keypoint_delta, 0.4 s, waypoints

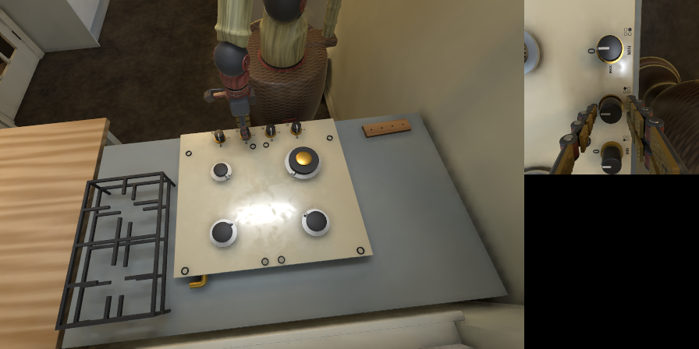R -85 660 482, 0 100 0, -14 0 99, 45. Base. Camera 747, -3 91 42, 100 4 0

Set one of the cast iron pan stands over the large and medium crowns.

R499488498500499501500499501 B500500500
